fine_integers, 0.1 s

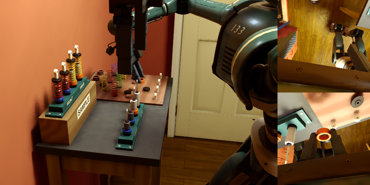R 415 -227 92, -40 5 -91, -14 -99 1, 29. L 316 365 389, 0 0 -100, 0 -100 0, 110. Base. Camera 218 835 547, 17 -89 -43, -98 -19 1
41484,-22705,9238,-30437,2164,6478,2902,31627,36527,38854,-31402,-18,-6,11000,0,0,0

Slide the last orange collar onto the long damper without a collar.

41380,-19049,13344,-30418,2172,6509,2420,31623,36556,38821,-31411,-21,-11,11000,-15,-4,0
